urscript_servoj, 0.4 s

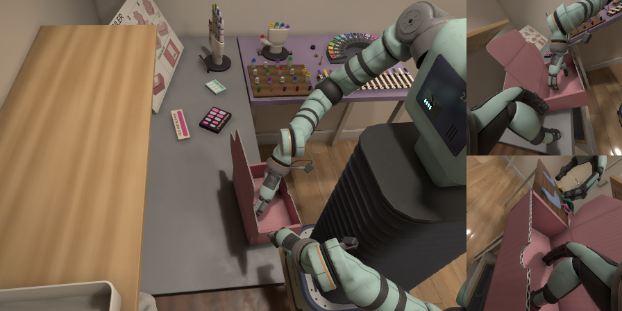R joints 31 19 -45 97 45 -72 16, 447 -5 15, 15 -9 -98, 55 83 1, 63, tips 12 2 105, 17 77 105, 4 78 105. L joints 22 35 -12 109 94 -99 14, 426 177 109, -15 -11 -98, -60 80 1, 37, tips 12 -15 105, 18 -64 105, 3 -64 105. Torso joints 280. Base. Camera 625 476 837, -11 -62 -77, -99 11 5
servoj([0.5497, 0.3336, -0.7868, 1.6852, 0.7771, -1.2645, 0.2876]) # right
rq_move(55) # right
set_thumb([0.012, 0.002, 0.105]) # right
set_index([0.017, 0.077, 0.105]) # right
set_middle([0.004, 0.078, 0.105]) # right
servoj([0.3878, 0.6027, -0.2156, 1.9000, 1.6353, -1.7328, 0.2386]) # left
rq_move(138) # left
set_thumb([0.012, -0.015, 0.105]) # left
set_index([0.018, -0.064, 0.105]) # left
set_middle([0.003, -0.064, 0.105]) # left
set_torso([0.280])
set_base([0.000, 0.000, 0.0000])

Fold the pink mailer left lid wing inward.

servoj([0.5470, 0.3330, -0.7924, 1.6632, 0.7727, -1.2470, 0.2754]) # right
set_thumb([0.013, 0.002, 0.105]) # right
set_index([0.018, 0.077, 0.105]) # right
set_middle([0.004, 0.077, 0.105]) # right
servoj([0.3891, 0.6069, -0.1445, 1.7909, 1.7050, -1.6825, 0.3527]) # left
rq_move(127) # left
set_thumb([0.012, -0.014, 0.105]) # left
set_index([0.018, -0.066, 0.105]) # left
set_middle([0.003, -0.066, 0.105]) # left
